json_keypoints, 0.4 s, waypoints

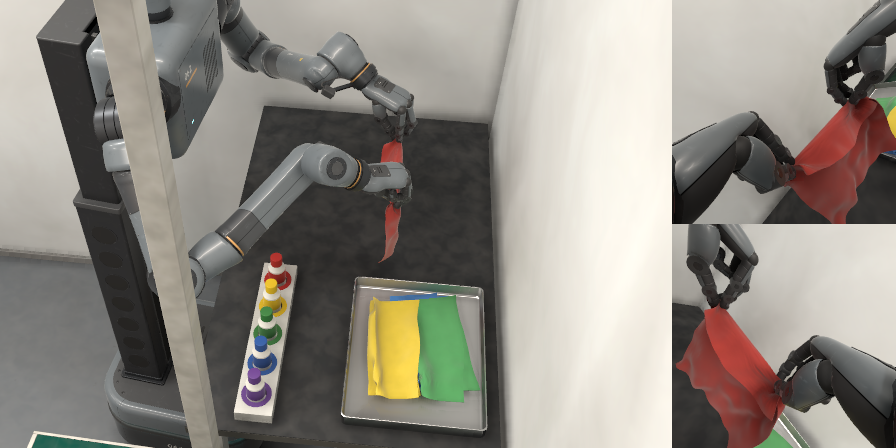R 542 -31 268, 27 15 -95, 83 46 31, 0, tips 22 46 120, 25 60 124, 6 43 123, -14 43 56. L 516 141 293, 30 -8 -95, -92 23 -31, 0, tips 17 -34 123, 24 -48 124, 6 -47 121, -14 -43 56. Base. Camera 650 -1233 1492, -13 66 -74, 98 22 2
{"right": {"points": [509.7, -48.7, 382.7, 533.4, -35.3, 265.4, 550.0, -26.0, 271.5], "thumb": [21.7, 46.4, 120.0], "index": [24.7, 60.5, 123.8], "middle": [5.6, 43.0, 122.7], "ring": [-13.6, 42.8, 56.2]}, "left": {"points": [480.8, 150.8, 407.2, 507.1, 143.0, 289.9, 525.5, 138.3, 296.1], "thumb": [17.2, -34.3, 123.4], "index": [23.6, -48.0, 124.1], "middle": [5.6, -47.1, 121.2], "ring": [-13.6, -42.7, 56.0]}, "base": [0.0, 0.0, 0.000]}

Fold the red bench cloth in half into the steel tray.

{"right": {"points": [509.7, -53.6, 382.6, 533.3, -40.3, 265.3, 549.9, -31.0, 271.4], "thumb": [20.6, 61.6, 112.3], "index": [23.8, 49.7, 119.9], "middle": [5.6, 34.6, 116.3], "ring": [-13.4, 42.2, 56.7]}, "left": {"points": [479.9, 146.1, 407.1, 506.2, 138.7, 289.8, 524.7, 134.1, 295.9], "thumb": [20.4, -62.2, 111.6], "index": [22.5, -33.4, 117.8], "middle": [5.6, -42.0, 118.0], "ring": [-13.5, -42.7, 56.0]}}
